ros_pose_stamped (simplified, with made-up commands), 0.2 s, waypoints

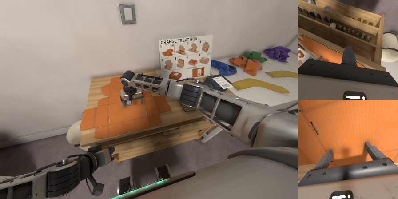R 516 -24 16, 8 0 -100, 1 100 0, 100. L 270 116 20, 43 -33 -84, 8 94 -33, 0. Base. Head -15 50. Camera 113 -20 518, 62 -17 -77, -26 -97 0
right_pose: {position: {x: 0.5155, y: -0.0236, z: 0.0157}, orientation: {x: 0.003, y: 0.999, z: 0.000, w: 0.038}}
right_gripper: {position: 0.0997}
left_pose: {position: {x: 0.2702, y: 0.1162, z: 0.0196}, orientation: {x: 0.001, y: 0.959, z: -0.173, w: 0.225}}
left_gripper: {position: 0.0000}
base: {forward: 0.0000, left: 0.0000, turn_left: 0.000}
head: {pan: -0.263, tilt: 0.872}

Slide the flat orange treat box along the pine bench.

right_pose: {position: {x: 0.4896, y: -0.0156, z: 0.0046}, orientation: {x: 0.001, y: 1.000, z: -0.004, w: 0.027}}
right_gripper: {position: 0.1000}
left_pose: {position: {x: 0.2707, y: 0.1163, z: 0.0193}, orientation: {x: 0.001, y: 0.959, z: -0.173, w: 0.224}}
base: {forward: -0.0001, left: 0.0000, turn_left: 0.000}
